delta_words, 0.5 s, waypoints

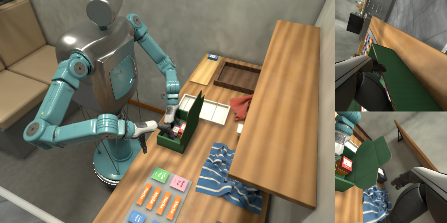R -36 730 559, 41 91 -6, 82 -33 47, 96, tips 15 -12 123, 21 106 124, 4 106 125. L 42 944 802, 36 92 -17, 42 0 91, 81, tips 15 1 124, 21 -94 125, 4 -95 125. Base. Camera 965, 0 71 70, 100 0 0

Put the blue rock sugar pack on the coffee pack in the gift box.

Rt500500500 L up 61 away 13 open 1t500500500i500500500m500500500 B500500500
